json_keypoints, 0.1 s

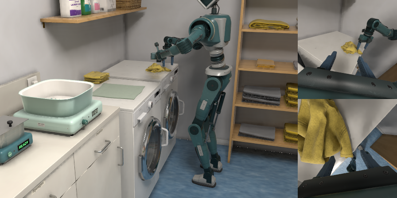R 437 -119 58, 0 -1 -100, -50 -87 1, 78. L 396 204 187, 54 -80 -26, -83 -55 -2, 66. Base. Camera -646 2468 703, 42 -85 -32, -90 -44 0
{"right": {"points": [437.4, -118.3, 178.3, 462.0, -76.6, 58.0, 412.9, -161.9, 58.7]}, "left": {"points": [331.2, 300.4, 218.8, 360.1, 180.6, 186.4, 431.4, 228.0, 187.8]}, "base": [0.0, 0.0, 0.000]}

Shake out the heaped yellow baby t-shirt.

{"right": {"points": [436.8, -118.1, 175.3, 461.3, -76.1, 55.1, 411.9, -161.2, 55.6]}, "left": {"points": [331.6, 300.4, 218.7, 360.5, 180.6, 186.4, 431.8, 228.0, 187.7]}, "base": [-0.1, 0.0, 0.000]}
